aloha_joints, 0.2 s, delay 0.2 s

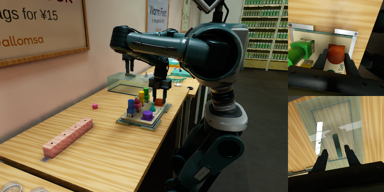R joints 93 49 -93 91 -88 89 -129, 507 -270 993, 1 0 -100, -17 -98 0, 46. L joints 98 2 -112 117 -93 67 -168, 262 -41 899, 0 0 -100, -98 22 0, 44. Torso joints 416. Base. Camera 105 875 1283, 24 -90 -36, -97 -26 1
[1.709, 0.027, -1.957, 2.044, -1.622, 1.166, -2.934, 0.40, 1.628, 0.864, -1.619, 1.582, -1.539, 1.562, -2.251, 0.42, 0.416, 0.000, 0.000, 0.000]

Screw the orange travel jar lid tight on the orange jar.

[1.705, 0.030, -1.954, 2.042, -1.617, 1.168, -2.850, 0.54, 1.628, 0.864, -1.619, 1.581, -1.539, 1.562, -2.251, 0.42, 0.416, 0.000, 0.000, 0.000]
